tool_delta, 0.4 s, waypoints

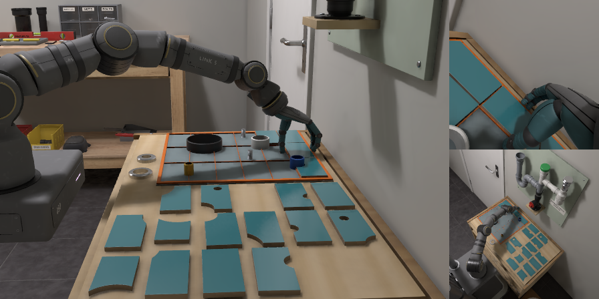R 178 373 1149, 8 100 2, 100 -8 5, 62, tips 11 0 105, 18 74 105, 3 75 105. Base. Camera 406, 0 31 95, 100 0 0

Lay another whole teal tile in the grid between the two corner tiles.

R482504461499500500489t502510501i500494500m501497499 B500500500
